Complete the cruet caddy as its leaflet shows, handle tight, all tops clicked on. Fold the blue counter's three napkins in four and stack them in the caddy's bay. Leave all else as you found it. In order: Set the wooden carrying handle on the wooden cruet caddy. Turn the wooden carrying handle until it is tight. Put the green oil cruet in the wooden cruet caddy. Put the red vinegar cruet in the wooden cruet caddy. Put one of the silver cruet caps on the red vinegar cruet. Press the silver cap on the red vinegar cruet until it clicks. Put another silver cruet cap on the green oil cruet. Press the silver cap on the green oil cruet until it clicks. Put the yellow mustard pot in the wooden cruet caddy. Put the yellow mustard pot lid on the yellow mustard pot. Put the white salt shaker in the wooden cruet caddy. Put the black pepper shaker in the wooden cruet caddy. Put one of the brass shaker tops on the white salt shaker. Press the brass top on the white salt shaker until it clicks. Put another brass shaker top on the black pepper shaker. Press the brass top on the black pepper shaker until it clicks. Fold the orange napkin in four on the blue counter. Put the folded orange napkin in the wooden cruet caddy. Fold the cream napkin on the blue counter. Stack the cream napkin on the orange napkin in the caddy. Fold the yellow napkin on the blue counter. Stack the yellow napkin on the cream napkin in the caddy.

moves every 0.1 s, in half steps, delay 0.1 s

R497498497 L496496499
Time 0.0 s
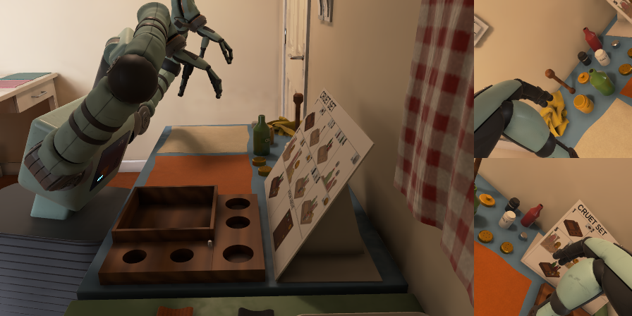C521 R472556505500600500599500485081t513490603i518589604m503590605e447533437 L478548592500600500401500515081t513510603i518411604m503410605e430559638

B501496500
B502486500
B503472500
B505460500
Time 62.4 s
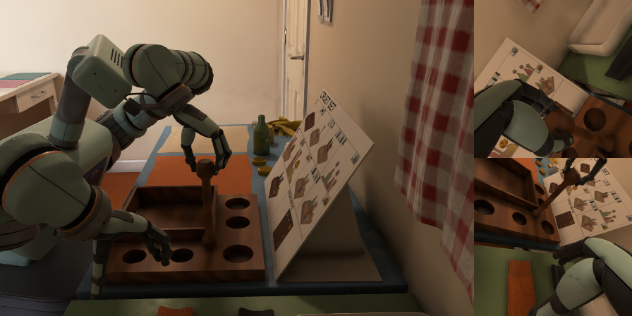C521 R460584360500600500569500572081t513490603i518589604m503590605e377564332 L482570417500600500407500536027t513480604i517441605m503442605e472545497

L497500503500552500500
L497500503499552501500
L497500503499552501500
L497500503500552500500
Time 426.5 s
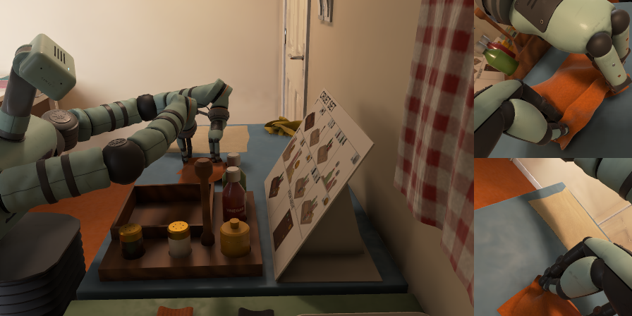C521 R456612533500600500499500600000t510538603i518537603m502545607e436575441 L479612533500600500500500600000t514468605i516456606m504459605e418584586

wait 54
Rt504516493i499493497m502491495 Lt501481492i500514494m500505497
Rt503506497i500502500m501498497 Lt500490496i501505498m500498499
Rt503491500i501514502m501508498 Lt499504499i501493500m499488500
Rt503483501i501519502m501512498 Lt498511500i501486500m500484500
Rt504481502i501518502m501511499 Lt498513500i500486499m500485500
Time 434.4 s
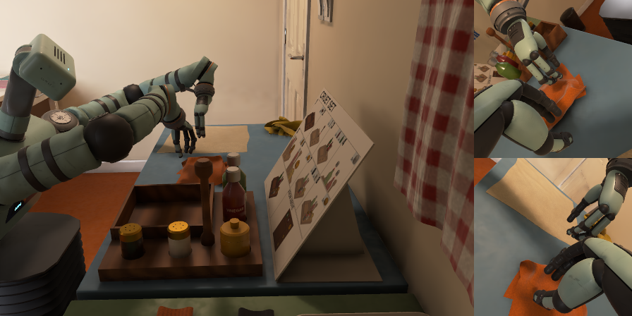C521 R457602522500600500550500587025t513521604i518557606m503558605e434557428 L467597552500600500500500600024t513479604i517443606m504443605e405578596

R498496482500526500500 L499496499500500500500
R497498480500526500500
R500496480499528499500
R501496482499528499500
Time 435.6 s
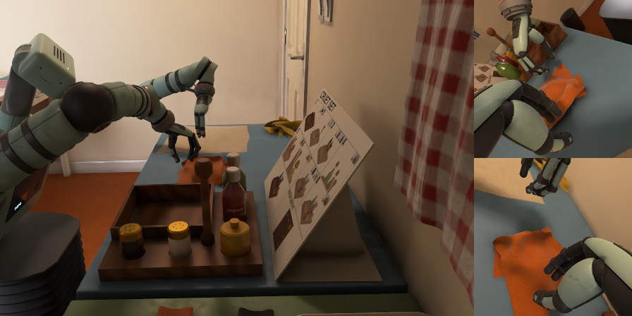C521 R458602511500600500591500541025t513521604i518557606m503558605e427542428 L467597553500600500500500600024t513479604i517443606m504443605e405578596

R500496483500526500500e487484513
R500496483500524500500e490488513
R498496484500520500500
R498498487500516500500
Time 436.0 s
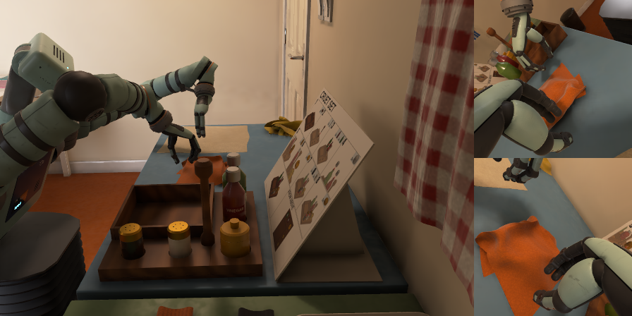C521 R459602507500600500597500524025t513521604i518557606m503558605e423538430 L467597553500600500500500600024t513479604i517443606m504443605e405578596

R500498492500512500500
R499498493499508501500
hold
hold
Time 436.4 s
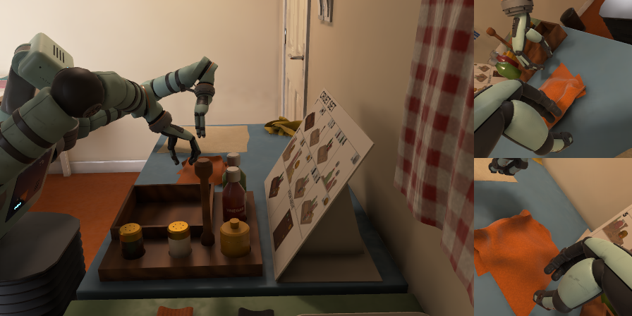C521 R459603506499600500598501518025t513521604i518557606m503558605e423537431 L467597553500600500500500600024t513479604i517443606m504443605e405578596

R497500497500504500500
R496506496501508499500
R494514494501512499500
R496520493500516500500
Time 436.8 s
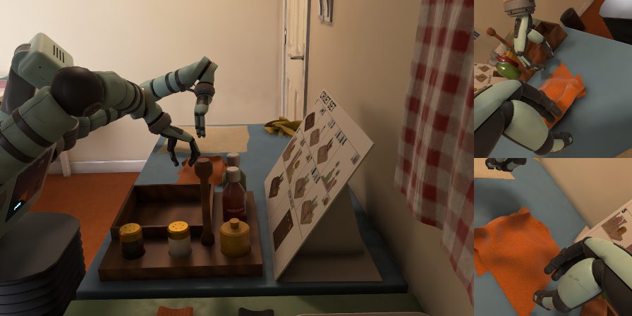C521 R458605506500600500599500512025t513521604i518557606m503558605e422537432 L467597553500600500500500600024t513479604i517443606m504443605e405578596

R496526493500518500500
R494530494500516500500
R496530496500510500500
R497526497
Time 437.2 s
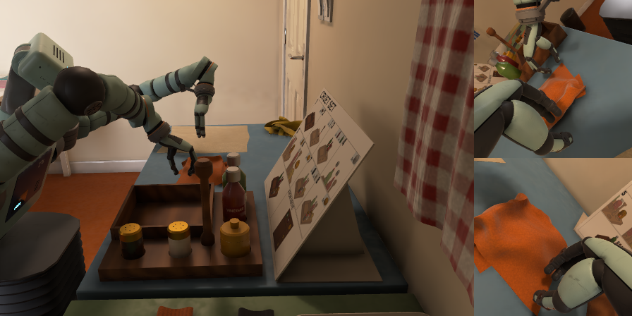C521 R458612505500600500600500501025t513521604i518557606m503558605e422538436 L467597553500600500500500600024t513479604i517443606m504443605e405578596

R497520497
R497514497
R497510497
R497506497
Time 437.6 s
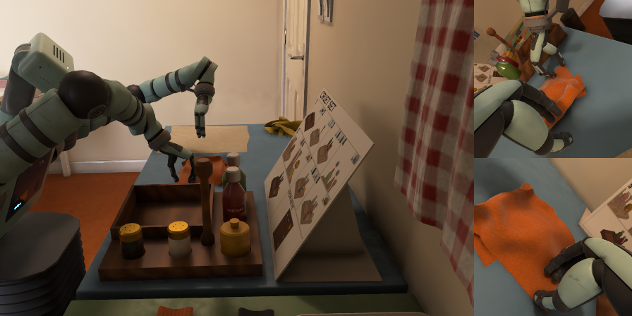C521 R458616505500600500600500501025t513521604i518557606m503558605e423540437 L467597553500600500500500600024t513479604i517443606m504443605e405578596

R499502499
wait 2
Rt500503500i500497500m500498500
Rt500505500i500495500m500496500
Ri500495500m500496500
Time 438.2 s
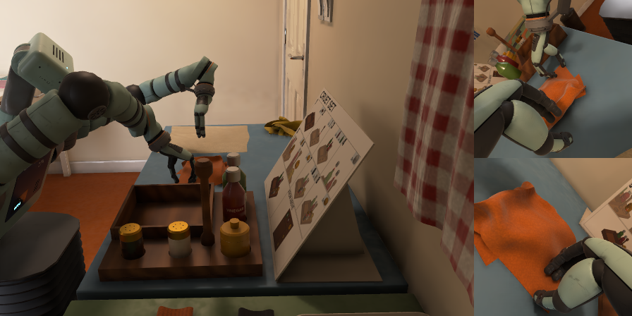C521 R458616505500600500600500501023t513522604i518556605m503557605e423540437 L467597553500600500500500600024t513479604i517443606m504443605e405578596

Rt500504500i500495500m500495500
Rt500504500i500495500m500495500
Rt500504500i500495500
Rt500504500i500494500m500495500
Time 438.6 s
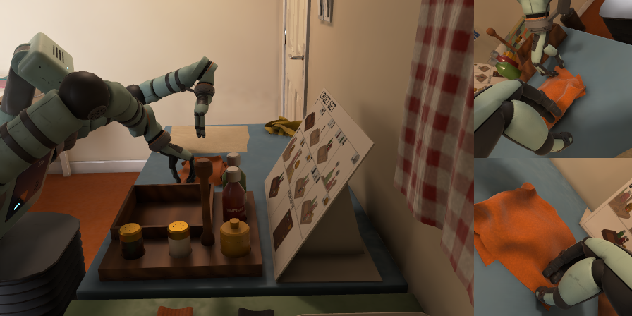C521 R458616505500600500600500501012t513527604i518550606m503551605e423540437 L467597553500600500500500600024t513479604i517443606m504443605e405578596

Rt500504500i500494500m500495500
Rt500504500i500494500m500495500
Rt500504500i500494499m500495500
Rt500505500i500494498m500495500
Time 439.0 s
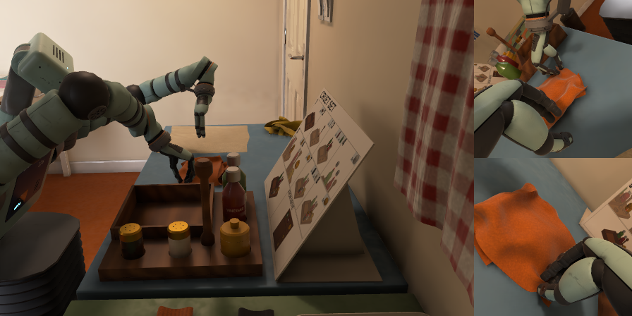C521 R458616505500600500600500501002t513530605i518544606m503546605e423540437 L467597553500600500500500600024t513479604i517443606m504443605e405578596

Rt500506500m500495500
Rt500502500m500495500
Rt500506498i499497499m500498499
Rt501514495i498491497m501496498
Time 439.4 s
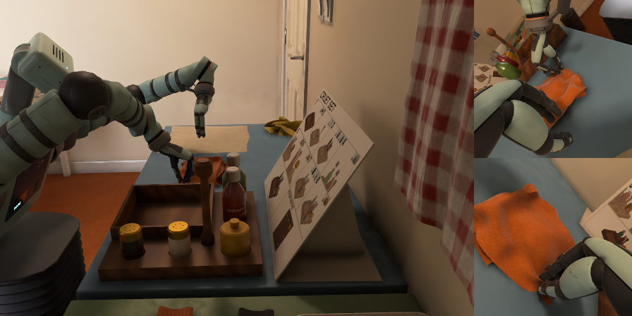C521 R458616505500600500600500501000t513531605i519542605m503541606e423540437 L467597553500600500500500600024t513479604i517443606m504443605e405578596

Rt502522491i498487494m501494496
Rt503524490i498485493m501493496
hold
hold
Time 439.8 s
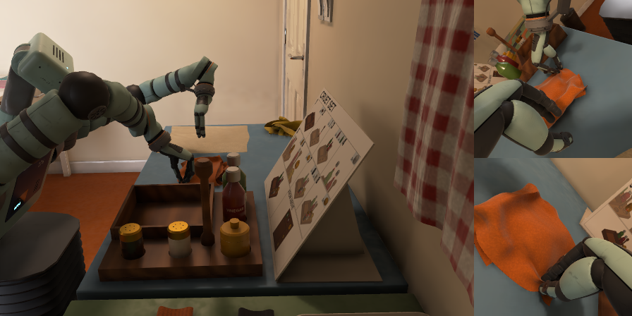C521 R458616505500600500600500501000t512532605i517542605m504541605e423540437 L467597553500600500500500600024t513479604i517443606m504443605e405578596

hold
hold
R501492499500496500500
R506484500500492500500
R508474500500490500500
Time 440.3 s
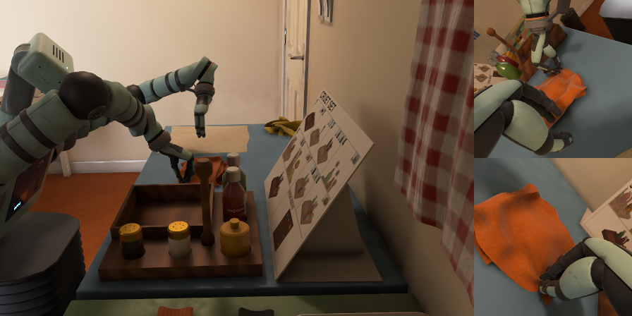C521 R458615505500600500600500503000t512533605i518542605m504541605e423540436 L467597553500600500500500600024t513479604i517443606m504443605e405578596

R510470498500486500500
R510472498500484500500
R511476500501484499500
R517482500501484499500
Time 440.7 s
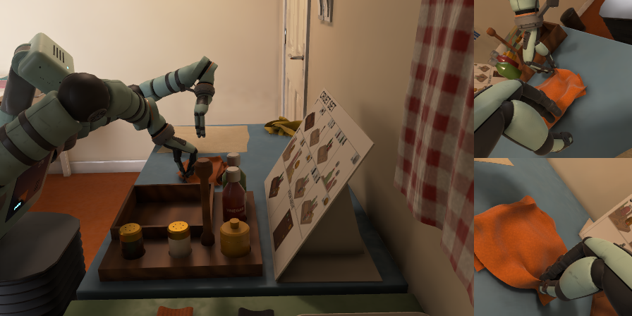C521 R461610505500600500599500514000t512533605i518542605m504542605e425540431 L467597553500600500500500600024t513479604i517443606m504443605e405578596

R517488503500482500500
R517490503500480500500
R517492503500480500500
R517494503501480499500
